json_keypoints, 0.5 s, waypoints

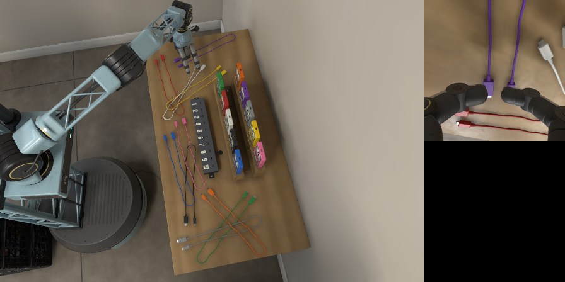R 630 643 43, -10 -12 -99, 47 -88 6, 16, tips 0 -21 158, 30 124 157, 0 19 160, -30 124 157. Base. Camera 737 -374 1420, 2 35 -94, 100 -6 0
{"arm": {"points": [641.7, 657.0, 162.0, 621.8, 658.7, 42.3, 638.8, 627.1, 44.4], "thumb": [0.0, -20.6, 158.2], "index": [30.3, 124.3, 157.0], "middle": [0.0, 18.6, 160.0], "ring": [-30.3, 124.3, 157.0]}, "base": [0.0, 0.0, 0.000]}

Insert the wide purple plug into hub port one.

{"arm": {"points": [639.9, 661.9, 117.0, 620.9, 663.9, -2.8, 638.2, 632.7, -0.7], "thumb": [0.0, -20.5, 158.2], "middle": [0.0, 18.2, 160.5]}, "base": [-0.1, 0.0, 0.000]}
